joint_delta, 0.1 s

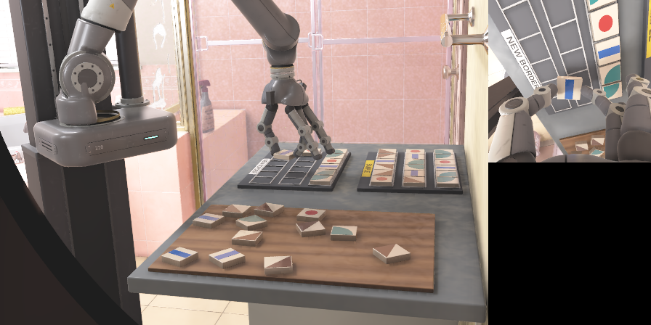R joints -69 23 0 119 -13 44 41, 230 428 78, 2 0 -100, 95 31 2, 43, tips 0 -35 176, 30 106 171, 0 31 178, -30 106 171. Torso joints 713. Base. Camera 1471 -527 472, -80 53 -26, 57 82 -6

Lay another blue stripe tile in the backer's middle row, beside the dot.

R480537527439481525481485t500505499i500500500m500493498r500500500 B500500500
